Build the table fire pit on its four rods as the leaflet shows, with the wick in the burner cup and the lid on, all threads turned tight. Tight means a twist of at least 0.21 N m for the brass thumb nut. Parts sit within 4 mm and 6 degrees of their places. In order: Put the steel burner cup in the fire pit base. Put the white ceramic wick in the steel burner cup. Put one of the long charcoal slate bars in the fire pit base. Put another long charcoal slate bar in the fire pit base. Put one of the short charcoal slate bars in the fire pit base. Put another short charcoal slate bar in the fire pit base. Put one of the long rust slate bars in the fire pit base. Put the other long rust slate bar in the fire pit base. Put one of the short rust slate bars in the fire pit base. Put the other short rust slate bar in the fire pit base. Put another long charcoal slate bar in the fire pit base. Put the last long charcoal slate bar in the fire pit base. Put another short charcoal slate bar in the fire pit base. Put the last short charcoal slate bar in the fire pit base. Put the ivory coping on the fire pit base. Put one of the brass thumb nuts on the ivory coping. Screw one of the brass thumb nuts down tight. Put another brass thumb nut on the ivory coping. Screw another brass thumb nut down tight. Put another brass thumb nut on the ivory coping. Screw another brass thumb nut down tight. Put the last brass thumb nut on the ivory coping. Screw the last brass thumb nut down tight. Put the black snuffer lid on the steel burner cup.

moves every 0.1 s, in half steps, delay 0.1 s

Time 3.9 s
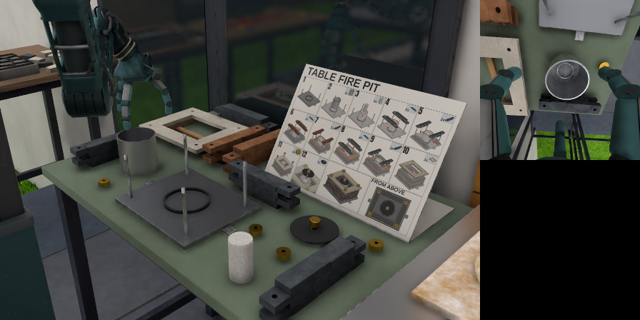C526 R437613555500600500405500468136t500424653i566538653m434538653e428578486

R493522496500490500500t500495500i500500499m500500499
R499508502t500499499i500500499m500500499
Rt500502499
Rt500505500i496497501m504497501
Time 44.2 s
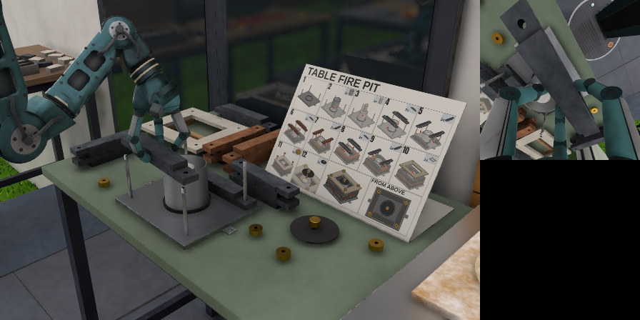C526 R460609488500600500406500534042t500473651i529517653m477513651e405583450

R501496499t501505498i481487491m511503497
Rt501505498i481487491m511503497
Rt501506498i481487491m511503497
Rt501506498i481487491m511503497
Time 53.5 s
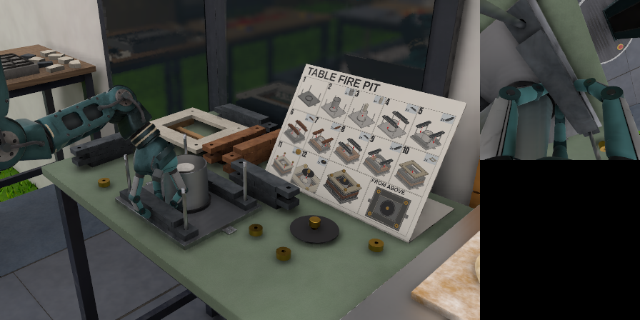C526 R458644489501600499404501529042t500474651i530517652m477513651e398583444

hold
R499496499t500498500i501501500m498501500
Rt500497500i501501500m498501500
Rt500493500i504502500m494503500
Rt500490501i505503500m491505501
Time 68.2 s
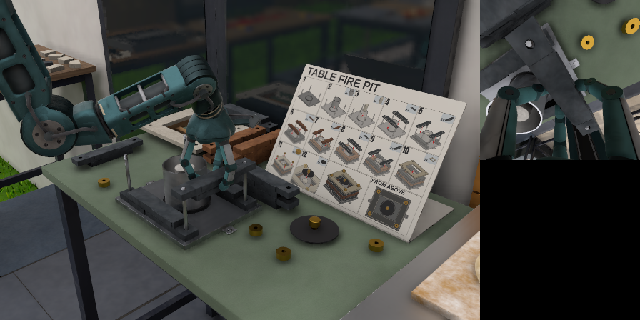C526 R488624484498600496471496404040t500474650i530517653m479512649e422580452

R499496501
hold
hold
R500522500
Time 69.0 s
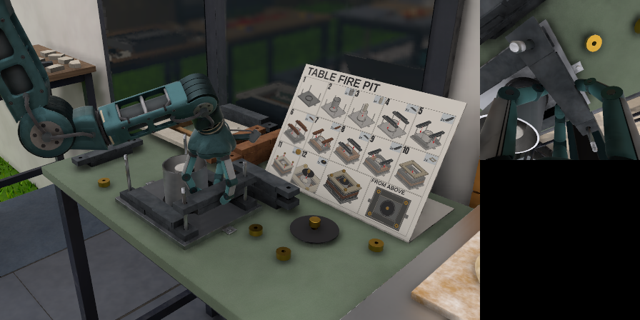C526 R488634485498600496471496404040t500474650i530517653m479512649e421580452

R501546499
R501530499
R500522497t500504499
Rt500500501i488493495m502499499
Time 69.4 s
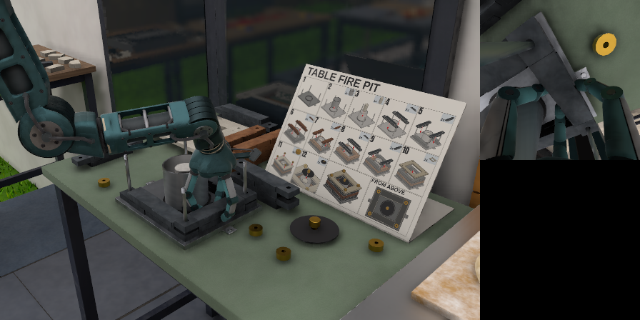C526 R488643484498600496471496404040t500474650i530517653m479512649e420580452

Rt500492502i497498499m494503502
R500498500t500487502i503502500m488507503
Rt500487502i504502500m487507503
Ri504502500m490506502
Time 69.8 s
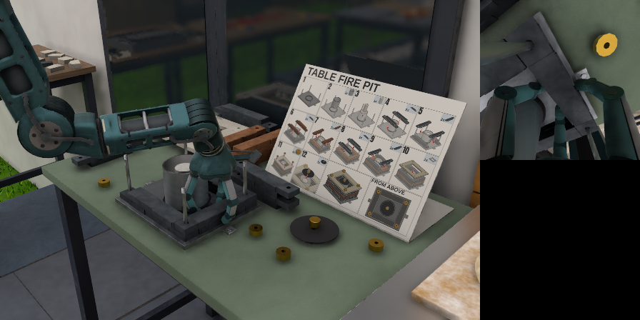C526 R488644484499600496471496405053t500465652i532518653m471517652e420580452

Rt500498500m496502500
Ri501500500
Rm501499500
R500496500
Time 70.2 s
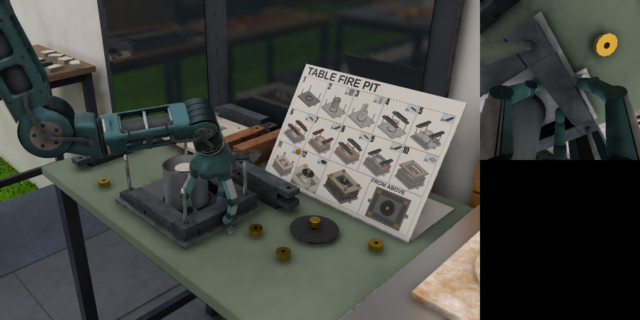C526 R488644484499600496471496404063t500461652i534520653m465520652e420580452

R499476499
R499452499
R500422500
R497398503t500497500i502501500m497502500
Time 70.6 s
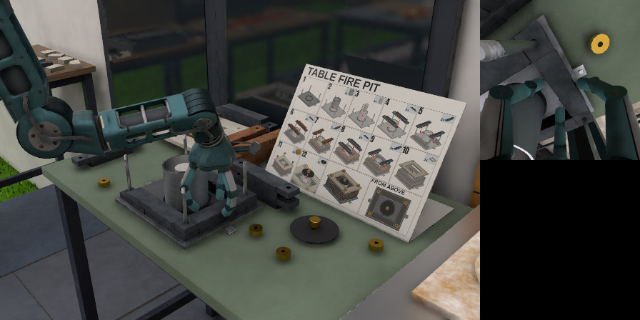C526 R488637484499600496471496404062t500461652i534520653m466520653e420580451

R488392517500494500500t500494500i504503500m495503500
R472402535500486503500
R454426558500478503500
R436450575501470501500
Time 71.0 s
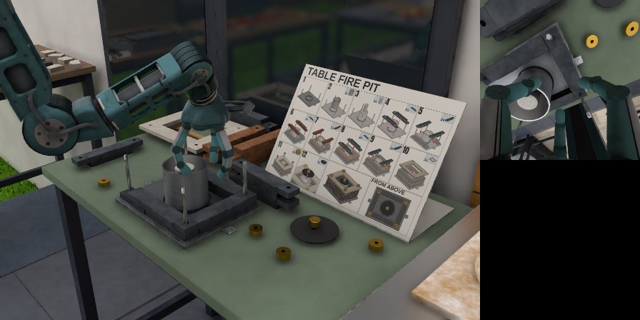C526 R484616489499600496477496403072t500455652i538522653m462522653e422580453

R425470583501466501500
R419482586501464501500
R420492587501464501500
R422498586501464501500
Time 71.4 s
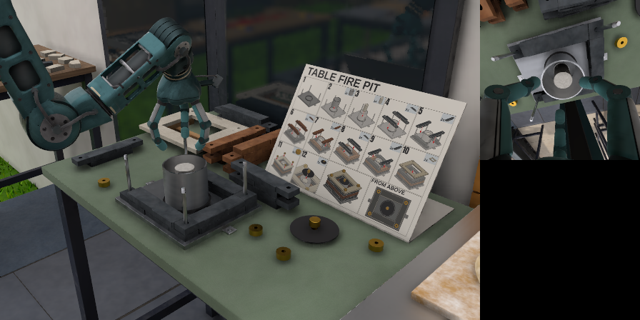C526 R469610506500600496501496400073t500455652i538522652m461522653e419580457

R423500588503466503500
R425502589504466502500
R426504590504466502500
R425504592503468500500
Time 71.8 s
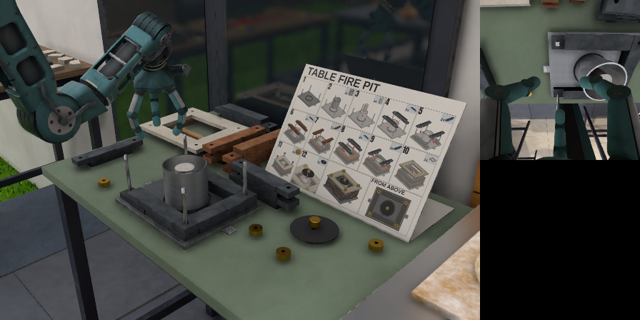C526 R455610522500600497523497403073t500455652i538522652m461522653e417579463

R425506592501470501500
R425512589501470501500
R425516586503472500500
R423520585503474500500
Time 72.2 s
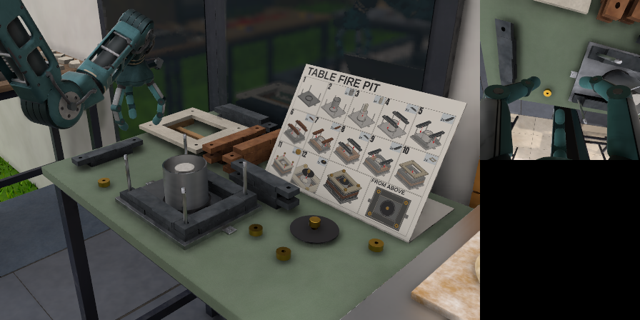C526 R437612544500600498547498412073t500455652i538522652m461522653e416577473

R422528580503474500500
R421536576503476500500
R422552566504478502500
R430564557501482501500
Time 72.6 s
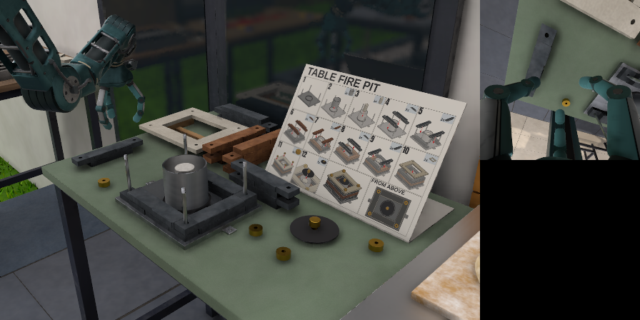C526 R421619560501600499562498421073t500455652i538522652m461522653e413573484

R453568537501488501500
R476560521503494500500
R494540506
hold
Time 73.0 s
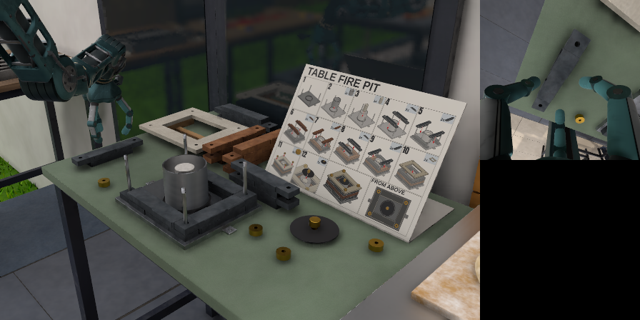C526 R411632567501600499568499427073t500455652i538522652m461522653e410570490

hold
hold
R500500500
hold
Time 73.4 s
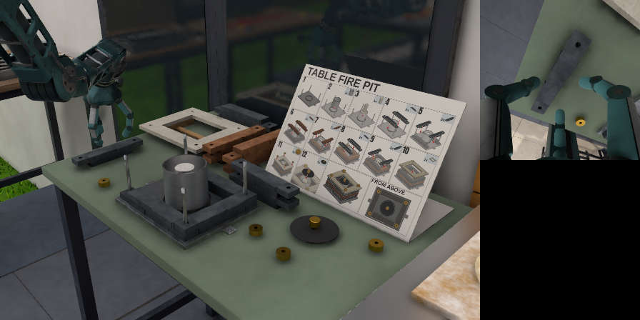C526 R412632567501600500568499427073t500455652i538522652m461522653e410570490

R499514499
R497538497500498503500
R497554497
R500552500
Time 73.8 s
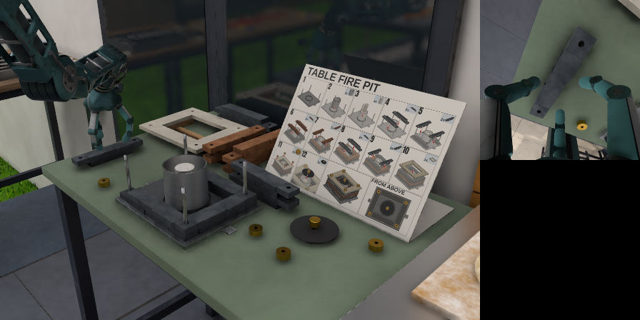C526 R411638567500600500568500427073t500455652i538522652m461522653e410570490

R500544500t500505500i495497500m505497500
R497536503t500511500i490494500m510494500
R497524503t500512500i490494500m511494500
R497510503t500511500i489494500m511494500
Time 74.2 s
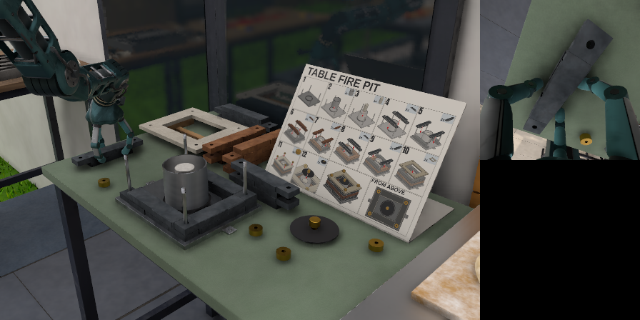C526 R411646567500600500568500427059t500462652i532519653m467519653e410568493

Rt500502500i499499499m501499499
R497500503t500501499i495497498m505497498
Rt500507497i489494495m511494495
Rt500511496i485491494m515491494
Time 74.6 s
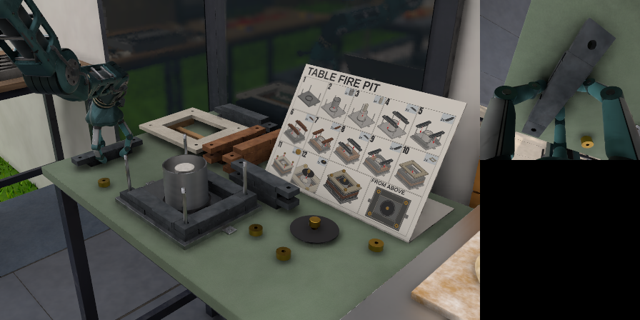C526 R411647567500600500568500427049t500466652i528516652m472516652e410568493

Rt500511496i487493495m513493495
Rt500515495i488493496m511493496
Ri490493497m510493497
Ri491493497m509493497
Rt500514496i491493496m509493496
Ri492493496m508493496
Ri492492496m508492496
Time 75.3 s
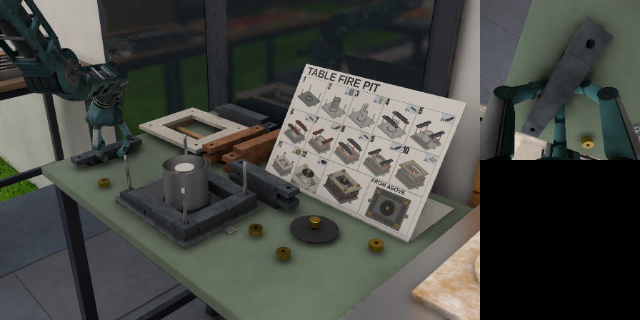C526 R411647567500600500568500427042t500466652i523513651m477513651e410568494

R500488500t500515495i492492496m508492496
R500466500i493491496m507491496
R506438494i493491496m507491496
R514410483i493491496m507491496
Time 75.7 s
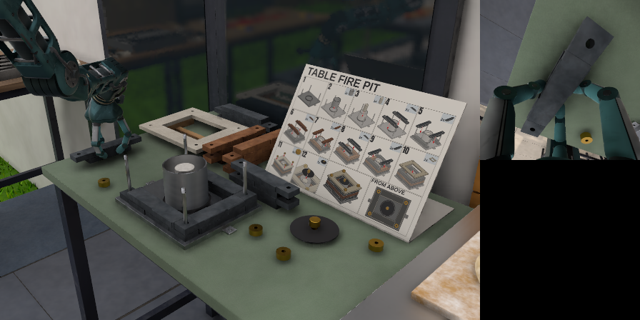C526 R411643567499600500569500427042t500466652i523513651m477513651e410568492

R528404462t500514496i488493495m512493495
R539412443
R548428426
R553440416i491495496m510494495
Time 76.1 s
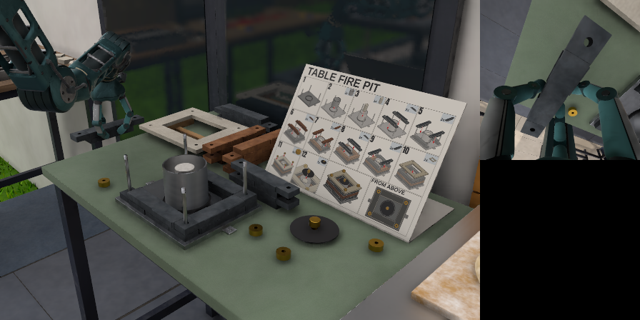C526 R417625559500600500568500427039t500465653i521512650m479512651e411573484

R556452411
R556462408
R558468408t500516495i492495496m508495496
R561474408
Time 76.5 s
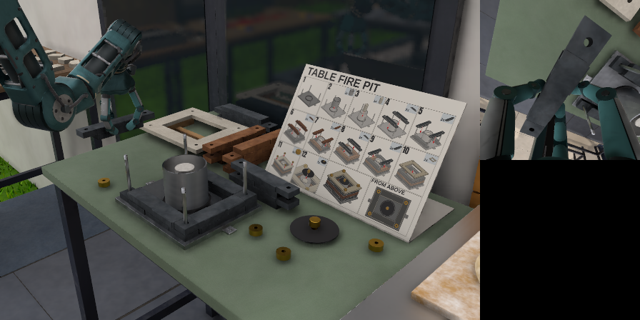C526 R428616540500600500568501427039t500465653i521512650m479512650e412578472

R571478415i493494497m507494497
R581482425i493494497m507494497
R589488440i493494497m507494497
R587494455i493494496m507493496
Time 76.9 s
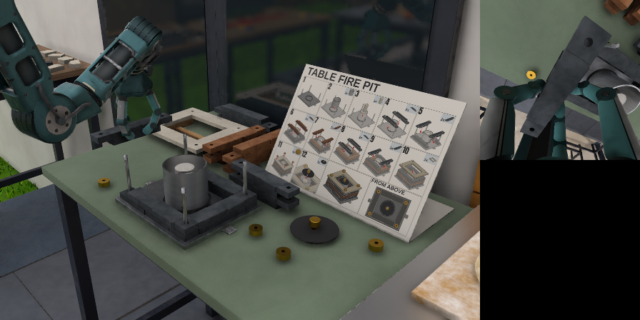C526 R443612523499600500568501427039t500465653i521512650m479512650e415580464

R573504469i493494496m507493496
R551514481i493494496m507493496
R527516491i493494497m507493497
R510508496i494493497m507493497
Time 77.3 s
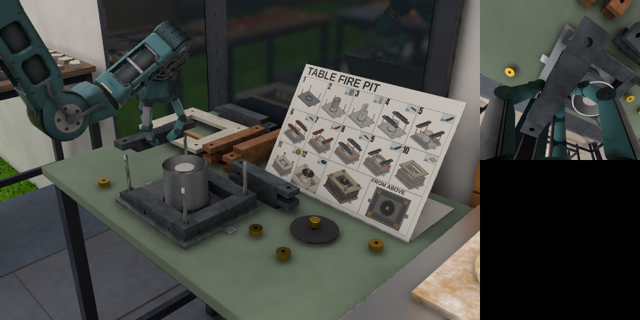C526 R456615517499600500568501427039t500465653i521512650m479512650e421578464

Ri494493497m507493497
Ri494493496m507492496
Ri494493496m506492496
R496498504i494493496m506492496
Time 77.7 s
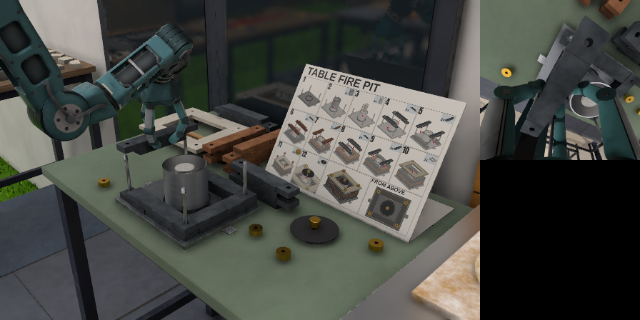C526 R457615517500600500568500427039t500465653i521512650m479512651e422578464

R491502508i494493497m506492496
R488504511501500499500i494492497m506492497
R488504511i495492497m506491497
R491504508i495492497m506491497
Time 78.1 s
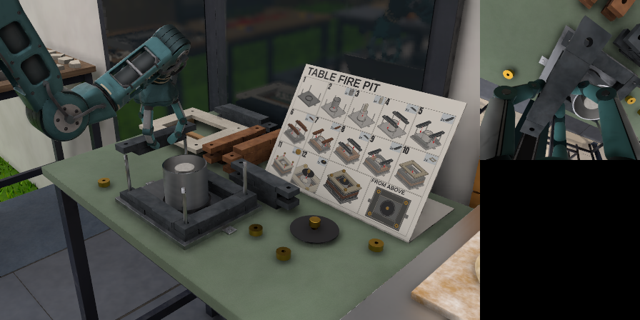C526 R456616519500600500568500427039t500465653i521512650m479512650e421578464

R493504504i495492497m506491496
R497506500i495492497m506491496
R500510500i495492497m505491496
R500512500i495492497m505491496
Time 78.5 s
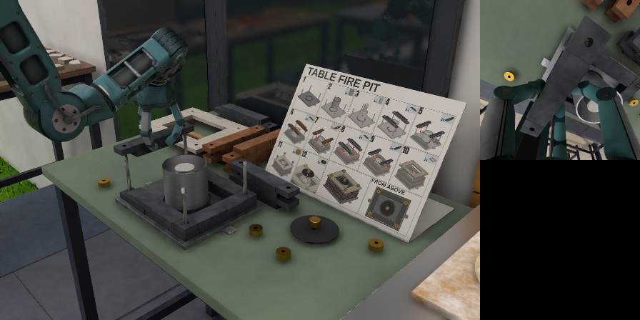C526 R455618520500600500569500427039t500465653i521512650m479512651e420579464

R500512500i495492497m505491496
R499510499i496492497m505491497
Ri496492497m505491496
Ri491495495m510494495
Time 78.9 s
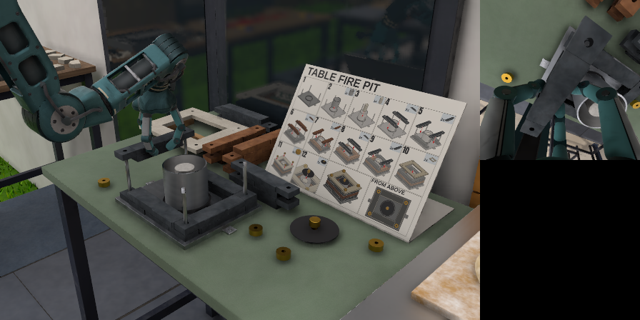C526 R455621520500600500568500427039t500465653i521512650m479512650e419579463

hold
hold
hold
R500500500
R500506500
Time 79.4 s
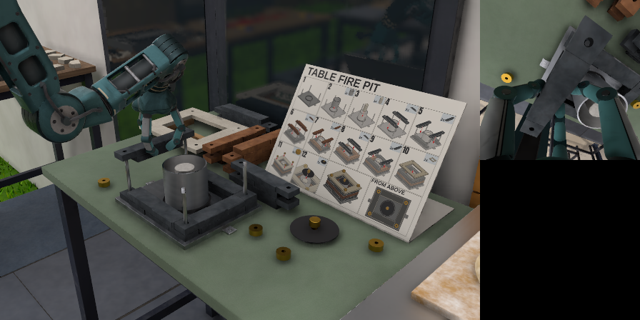C526 R455621520500600500568500427039t500465653i520512650m479512650e419579463

R500510500
R500508500
R500504500
hold
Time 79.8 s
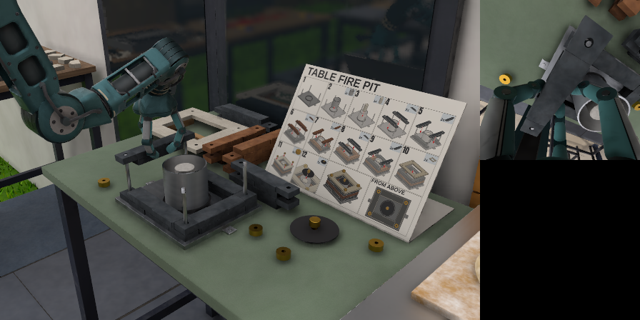C526 R455623520500600500568500427039t500465653i520512650m479512650e419579463

hold
hold
R499522499
R497548500
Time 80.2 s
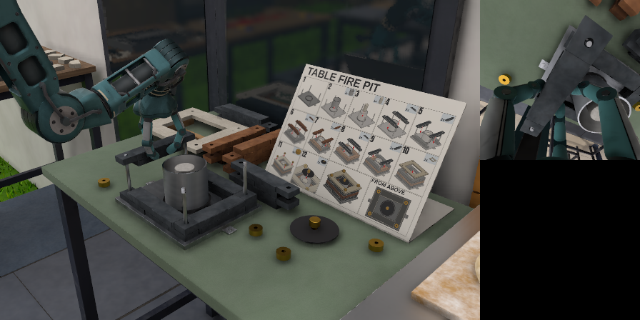C526 R455624520500600500568500427038t500465653i520512650m479512650e419579463

R499566501
R497566503500500500500
R496558501
R496546501
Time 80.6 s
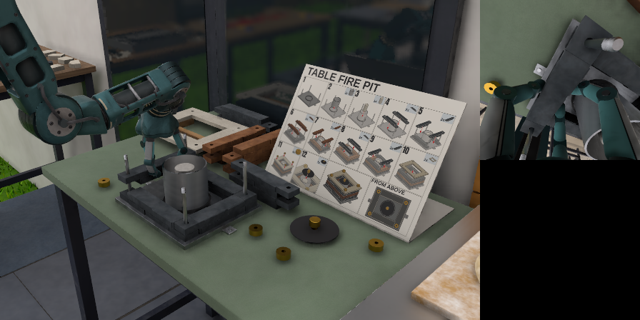C526 R455637520500600500568500427038t500465653i520512650m480512650e418579462

R497532503
R497524503t500512496i493496497m507496497
R497512503t500504499i498499499m502499499
Rt500499500i501500500m499500500
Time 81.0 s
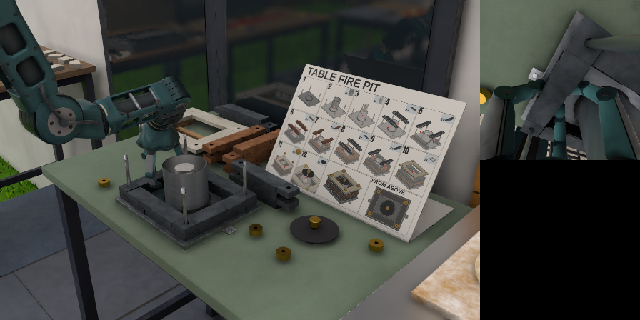C526 R455644520500600500568500427039t500464653i521512650m479512650e418579462

Rt500499500i501501500
Rt500498500i501501500m499501500
Rt500498500i502501500m498501500
Rt500495500i507504501m493504501
Rt500497500i511507502m488507502
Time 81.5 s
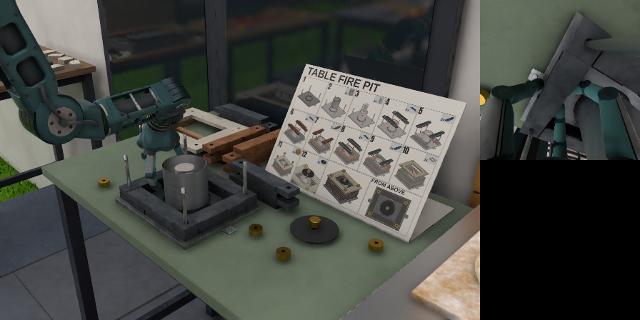C526 R455644520500600500568500427045t500461653i523513650m477513650e418579462

Rt500499500i513507502m487508502
Rt500502499i508505501m492505501
Rt500502500i502501501m498501501
R501498499
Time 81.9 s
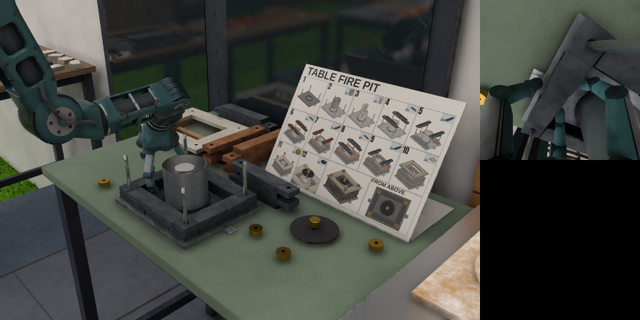C526 R454644520500600500568500427064t500460652i535520652m465520652e418579462

Rm501499500
R500498500
hold
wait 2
R500476500
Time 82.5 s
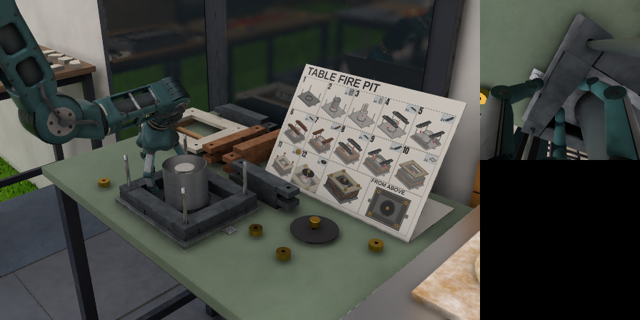C526 R454644520500600500568500427062t500461653i534520653m466520652e418579462

R500450500
R504420499
R510400499500502500500
R527390499500504500500
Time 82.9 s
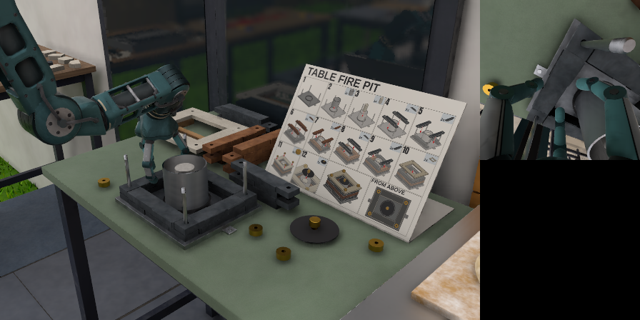C526 R454637520500600500568500427062t500461653i534520653m466520652e418579462

R544396497500504500500
R569418492500506500500
R587444486501508499500
R578482486500508500500
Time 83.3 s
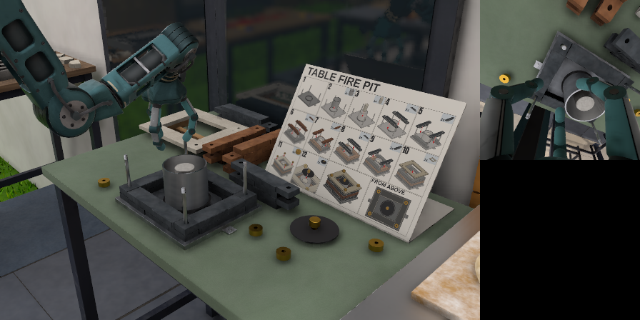C526 R461615519501600501567500425062t500461653i534520653m466520652e425577466

R557510487497506503500
R528516492
hold
hold
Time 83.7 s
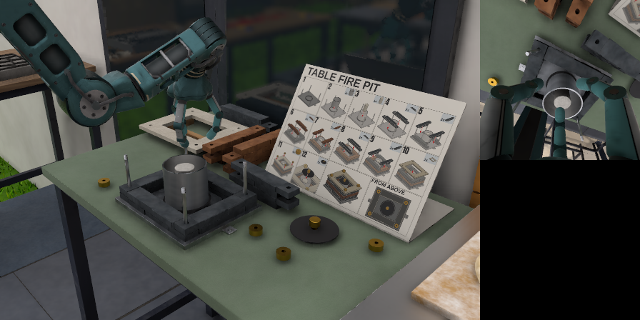C526 R476613517499600500563501422062t500461653i534520653m466520652e434573468

hold
B503500501
B513500504
B528500509
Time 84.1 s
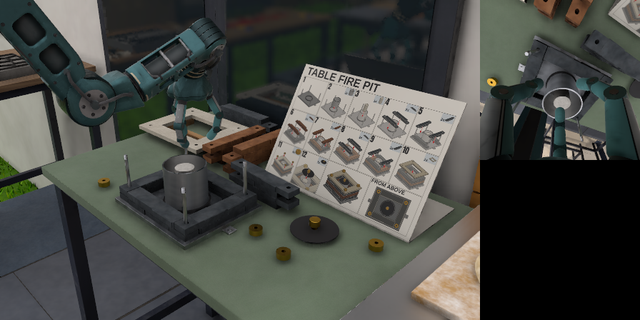C526 R475613517500600500563500422062t500461653i534520653m466520652e434573468

B542501514
B552501518
B560501520
B564501520
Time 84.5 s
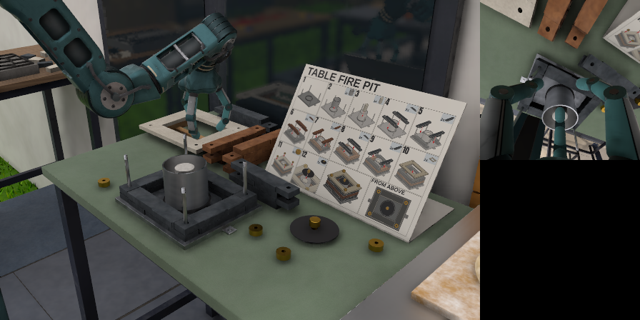C526 R482612531500600501566500424062t500461653i534520653m466520652e442573481

R498500501 B563501521
B558501520
R497498497 B550501517
B539501513
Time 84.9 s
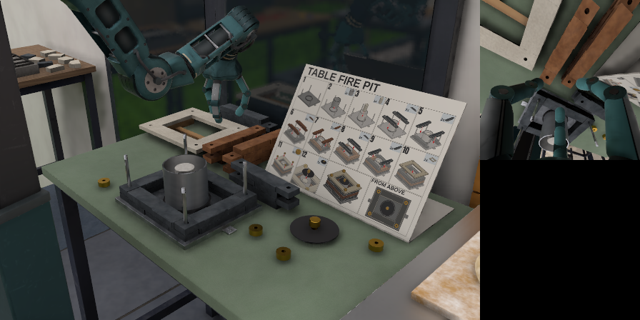C526 R493613557500600500570500428062t500461653i534520653m466520652e455573504

B525500508
B511500503
hold
hold
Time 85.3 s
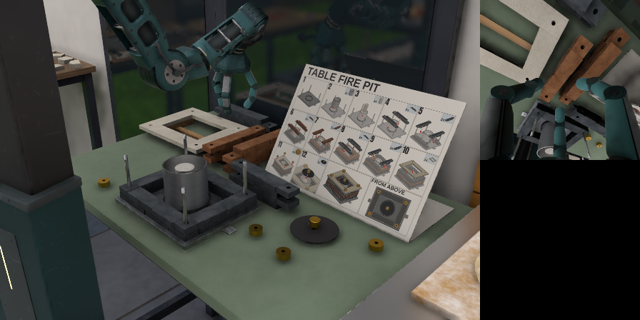C526 R497614570500600500572500430062t500461653i534520653m466520652e461573515

hold
hold
hold
hold
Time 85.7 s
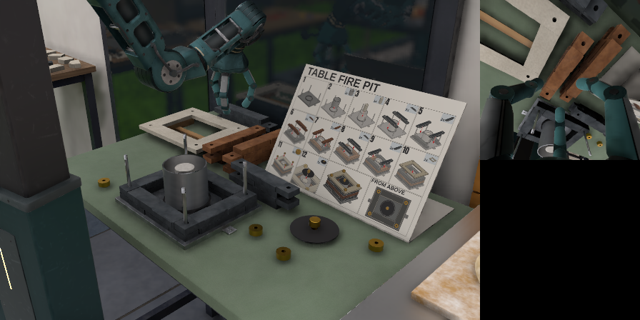C526 R496613568500600501572500430062t500461653i534520653m466520652e461573515

hold
hold
R516498491500502500500
R536502485500504500500
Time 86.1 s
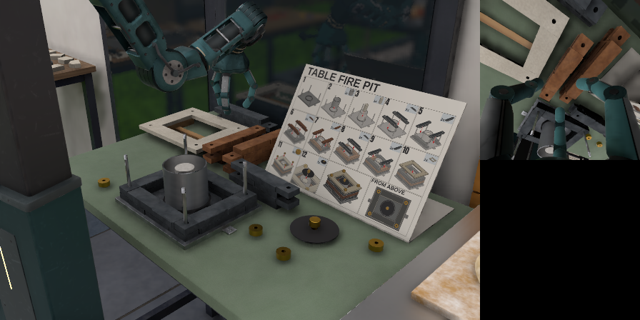C526 R497613569500600500572500430062t500461653i534520653m466520652e461573515

R564508482500506500500
R580516480500508500500
R580528477500508500500
R569540476500506500500
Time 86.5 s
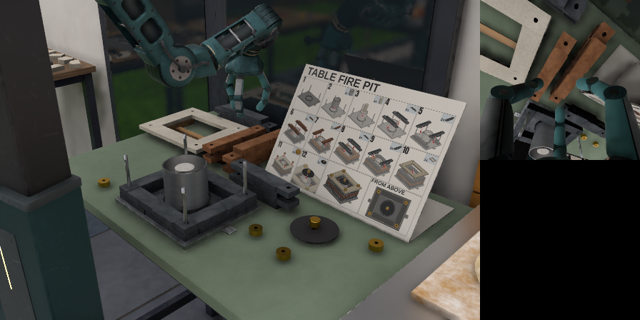C526 R508614565500600500569500428062t500461653i534520653m466520652e467570515

R544546482
R522542493
R507526500
R503510500
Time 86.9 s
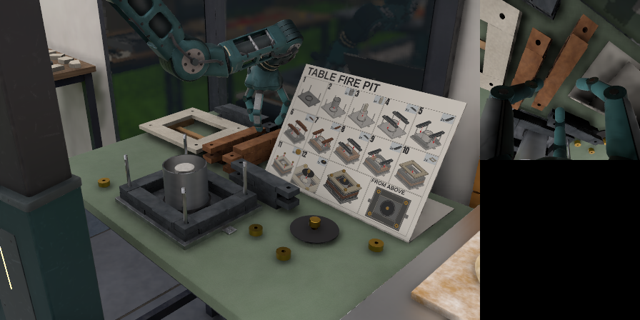C526 R518622561499600500567501426062t500461653i534520653m466520652e474567515

hold
R499500498
R499502498500502500500
R498516501499504498500
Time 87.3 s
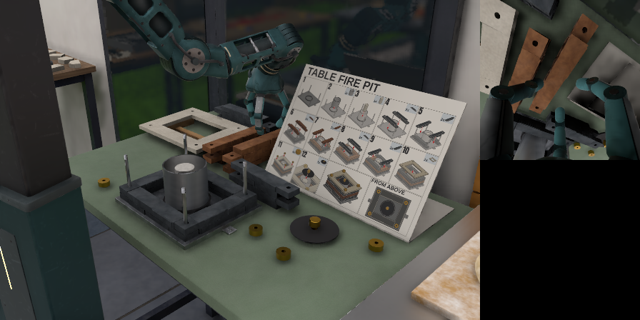C526 R519625562500600500567500426062t500461653i534520653m466520652e474567515

R500532503499504498500
R500542503
R501544502
R500540500
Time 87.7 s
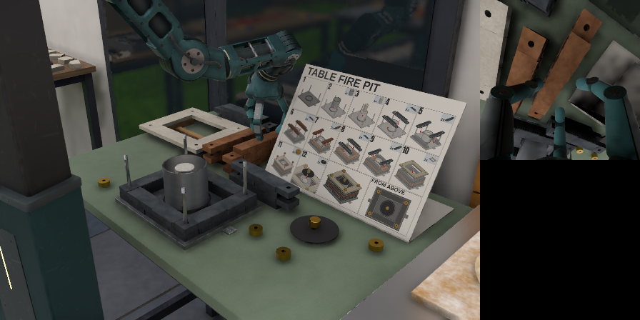C526 R519630562500600500565500424062t500461653i534520653m466520652e474567515

R500536500t500503500i497498500m502499500
R498530501t500509500i493496500m507496500
R497524502t500513500i489494500m510494500
R498514504t500501500i494496500m507496500
